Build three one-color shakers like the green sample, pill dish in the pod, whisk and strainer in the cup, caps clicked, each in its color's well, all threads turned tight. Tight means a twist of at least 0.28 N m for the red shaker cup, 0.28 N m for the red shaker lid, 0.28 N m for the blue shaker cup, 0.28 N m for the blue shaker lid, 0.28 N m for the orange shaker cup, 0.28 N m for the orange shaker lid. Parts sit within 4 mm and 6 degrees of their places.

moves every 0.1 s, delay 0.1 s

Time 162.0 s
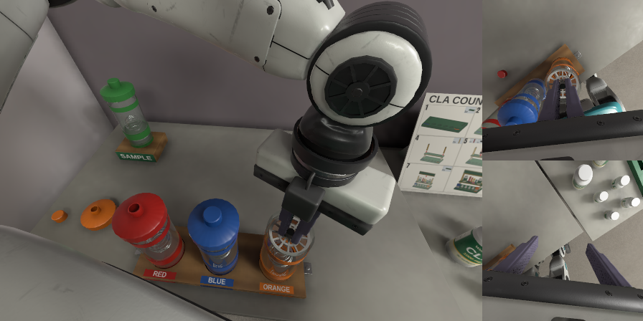C547 R599557276500600500564500423100e631517214 L520578287500600500582500442011e453495317 E521548

L500498500
L500497500
L500495500
L500488501
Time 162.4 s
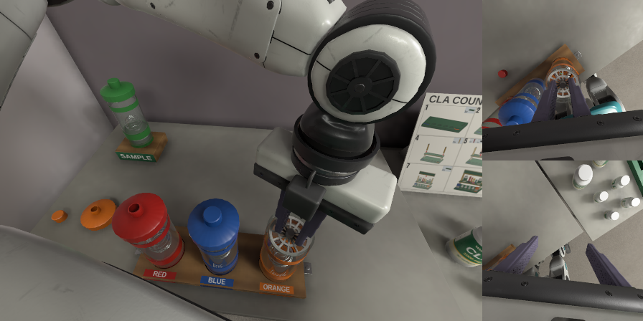C547 R599557276500600500564500423100e631517214 L520577287500600500582500442024e453495317 E521548

L497482503500500499540
L485482516500500500540e476494500
L472486530500501500540
L462496541500500500540
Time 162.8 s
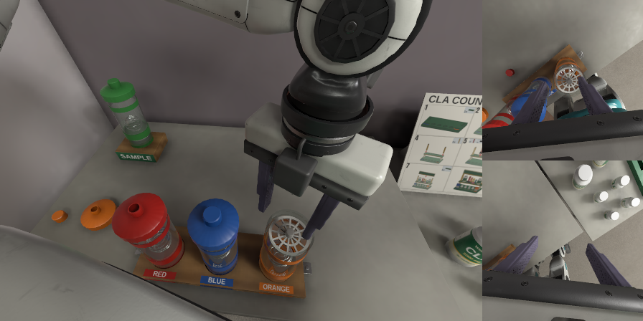C547 R599557276500600501564501423100e631517214 L516570292500600500582500442075e447493317 E521548

L457506546
L456513548e448520501
L455515547e451520496
L453517544e452520492
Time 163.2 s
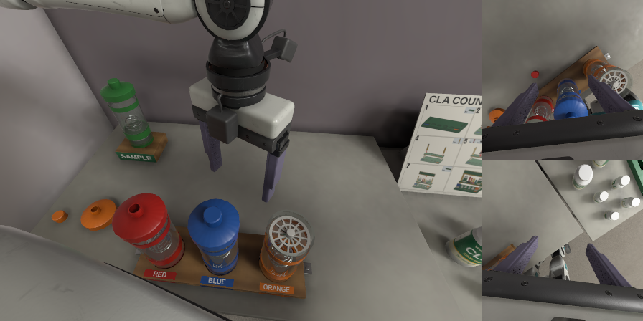C547 R599557276500600501564501423100e631517214 L497573311501600500582499442104e424500318 E521548

L450518540
L445518534
L442519527
L439519517
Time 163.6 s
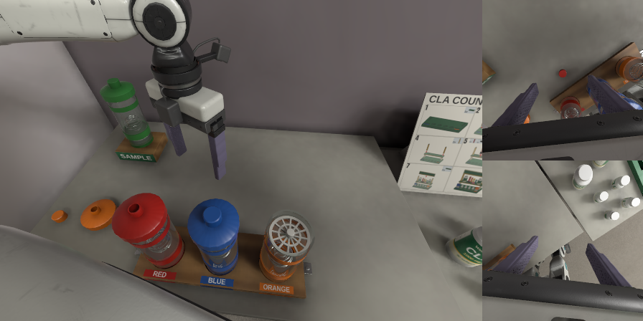C547 R599557276500600501564501423100e631517214 L474580327501600499582499442104e403510313 E521548

L437519509
L436519500
L436519492
L437518487
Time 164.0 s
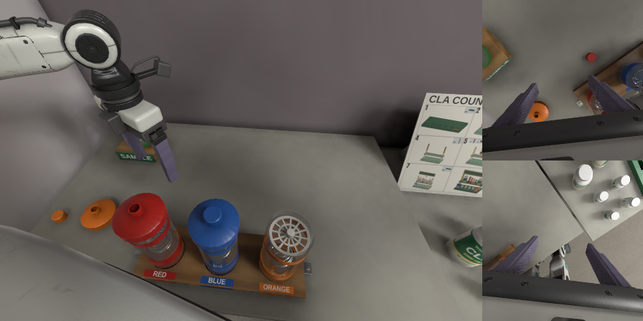C547 R599557276500600501564501423100e631517214 L443590329501600500582499442104e377526292 E521548

L438518483
L439520482e476533438
L441523482
L449528484
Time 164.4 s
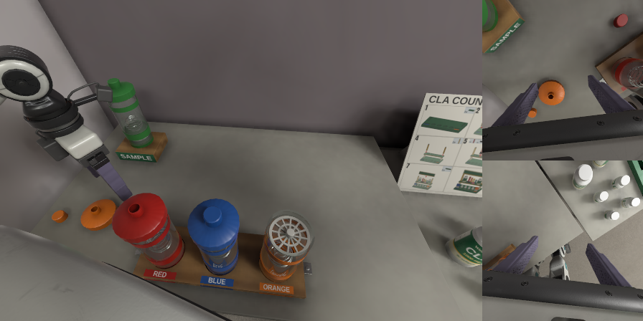C547 R599557276500600501564501423100e631517214 L417599321502600500582499442104e367540265 E521548

L458531487
L475526493
L490519498
L497511500
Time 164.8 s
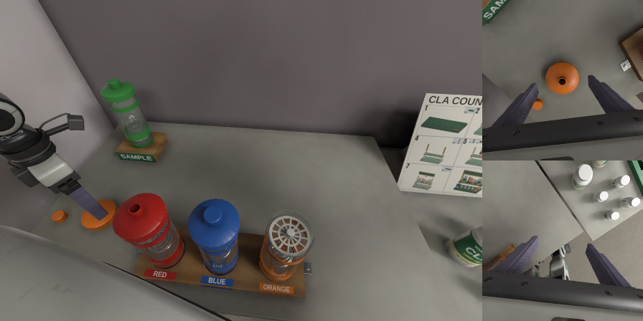C547 R599557276500600501564501423100e631517214 L405610317501600500582499442104e366544253 E521548

hold
L500500500
hold
hold
L501505500
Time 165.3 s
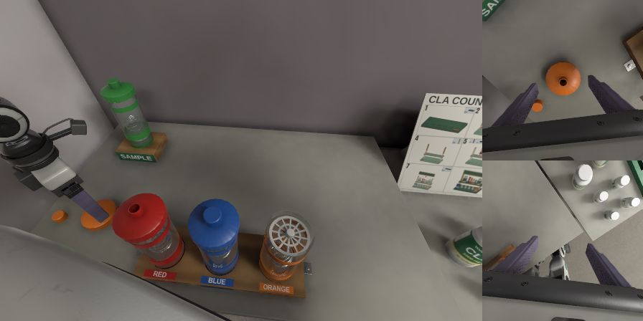C547 R599557276500600500564500423100e631517214 L405611317500600500582500442104e366544253 E521548

L501512499
L501520500e500503500
L500525500
L500520500
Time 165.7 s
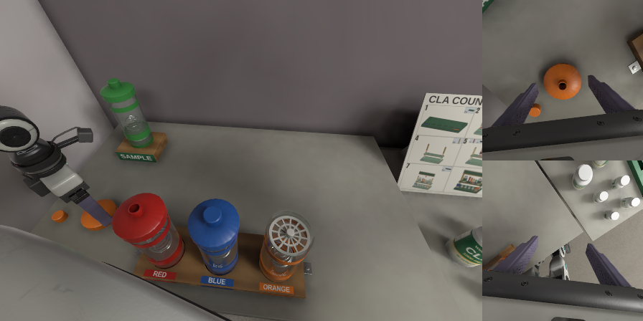C547 R599557276500600500564500423100e631517214 L405617317500600500582500442104e366544253 E521548

L500512499
L500505500
hold
hold
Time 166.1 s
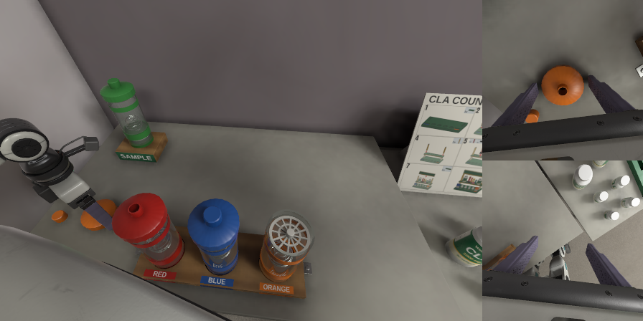C547 R599557276500600501564501423100e631517214 L405622317500600500582500442104e366543254 E521548

L500500500500500500466
L500501500
hold
hold
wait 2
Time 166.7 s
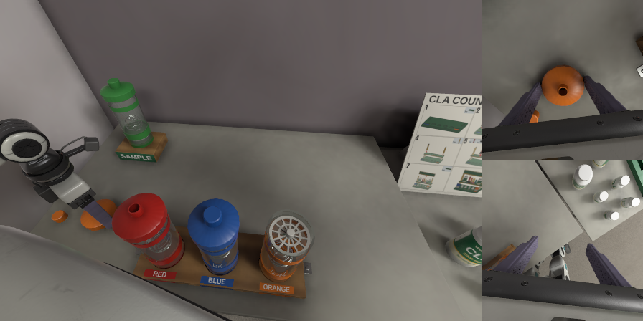C547 R599557276500600500564500423100e631517214 L405622317500600500582500442083e366543254 E521548

hold
hold
L502491500
L507481502
L521470507
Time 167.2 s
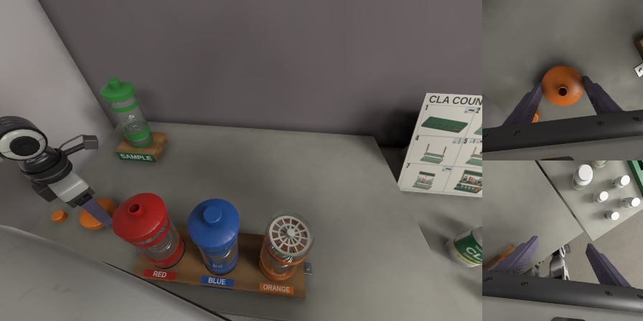C547 R599557276500600500564500423100e631517214 L406620317500600500582500442082e366543254 E521548

L536463512
L547463515
L552467516
L555469517
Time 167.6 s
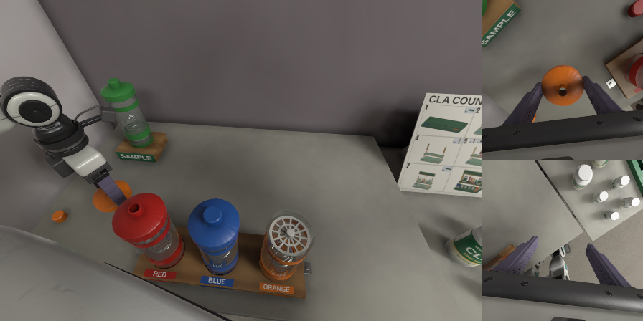C547 R599557276500600500564500423100e631517214 L422605322500600500582500442082e367538268 E521548

L556471517
L557471515e532467552
L557471511e536466546
L557470506e539468540
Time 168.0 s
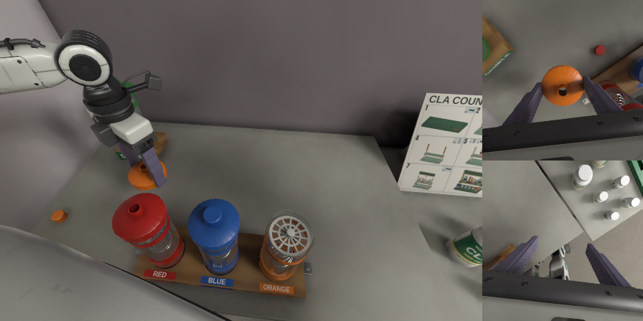C547 R599557276500600500564500423100e631517214 L447592329499600500582500442082e378525293 E521548

L558470500e542468534
L557469492500497499500
L555469485500491499500
L552470477500480499500
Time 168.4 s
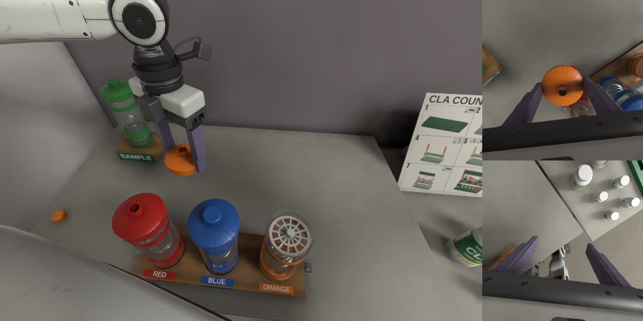C547 R599557276500600500564500423100e631517214 L472578328500600500584500446082e397510309 E521548

L549470471500469499500e542467508
L545470465500462499500e541464501
L543471461500459499500e540464496
L542473458499456499500e541464491
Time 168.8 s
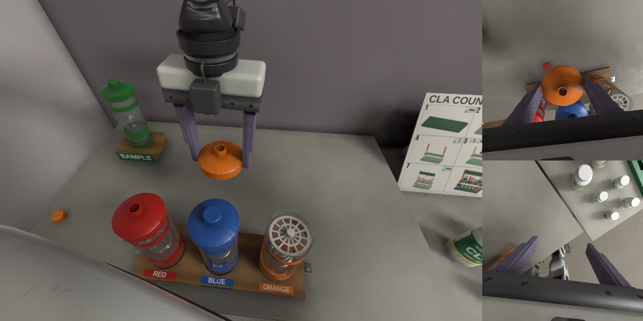C547 R599557276500600500564500423100e631517214 L493565315500600501600501491082e416496313 E521548

L541475456499455499500e541464484
L541478455500456499500e542465479
L539484457500458499500e541469476
L531498466499465499500e533478480
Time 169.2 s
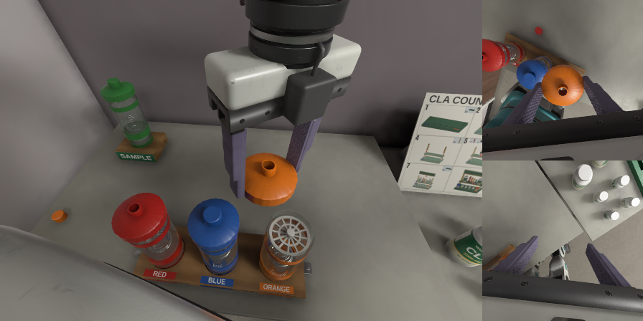C547 R599557276500600500564500423100e631517214 L511555295499600501584500554082e435480307 E521548

L522513477499472499500
L511530489500476498500
L503541497500479499500
L500535501499486499500
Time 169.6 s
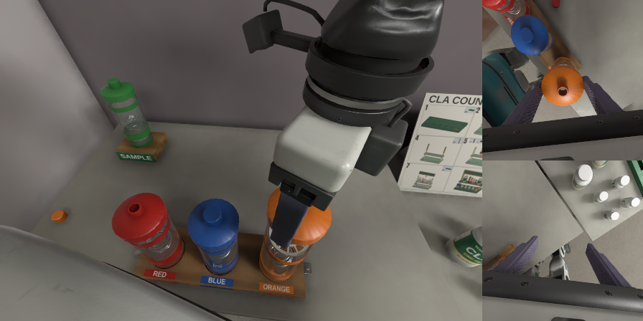C547 R599557276500600500564500423100e631517214 L519563287500600501555500584082e448473300 E521548

L500522501500494499500
L500510500
L499503500500500500500
hold
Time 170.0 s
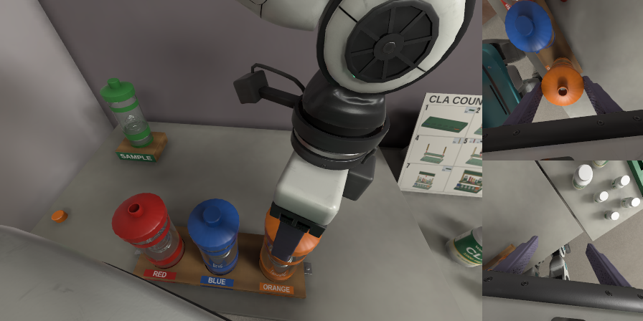C547 R599557276500600501564501423100e631517214 L519572287500600501547499588082e452475302 E521548

hold
L501500500
L502501499
L501503499
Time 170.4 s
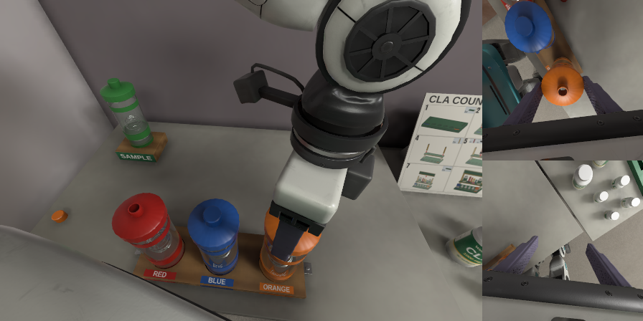C547 R599557276500600501564501423100e631517214 L519572287500600500547500588082e452475302 E521548

L500505500
L500506500
L500506500e503499498
L500506500
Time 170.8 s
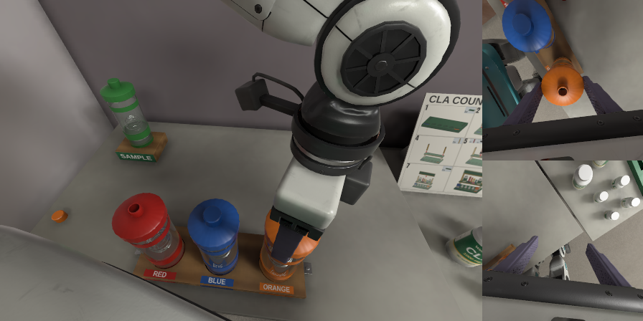C547 R599557276500600500564500423100e631517214 L520574287500600500547500588082e453476302 E521548

L500506500
hold
hold
L500504500500512500500
